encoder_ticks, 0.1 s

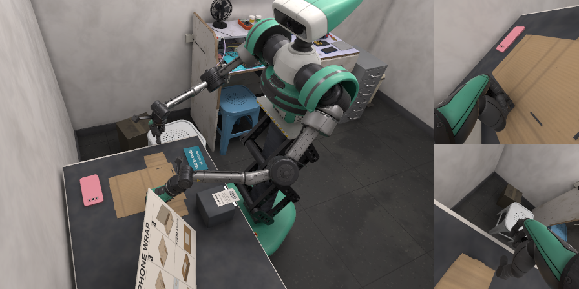R joints 43 18 -42 70 17 -105 116, 531 -196 32, 0 25 -97, 1 -97 -25, 28, tips 16 17 107, 16 77 108, 6 43 74, -10 40 66, -21 39 59. L joints 42 21 -42 64 34 -50 10, 619 144 14, 0 -2 -100, -96 28 -1, 0, tips 21 -44 80, 18 -47 124, 6 -44 75, -10 -40 66, -22 -39 60. Torso joints 348. Base. Camera 748 801 995, -34 -64 -69, -91 40 9
2533,2251,1569,2850,2245,857,3371,28,16,17,107,16,77,108,6,43,74,-10,40,66,-21,39,59,2526,2283,1570,2771,2435,1482,2164,0,21,-44,80,18,-47,124,6,-44,75,-10,-40,66,-22,-39,60,348,0,0,2048

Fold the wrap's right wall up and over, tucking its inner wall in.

2527,2275,1591,2858,2261,861,3352,28,17,16,107,16,76,108,6,43,74,-10,40,66,-21,39,59,2531,2255,1561,2764,2405,1476,2191,0,22,-44,81,17,-48,124,6,-44,75,-10,-40,66,-22,-39,61,348,0,0,2048
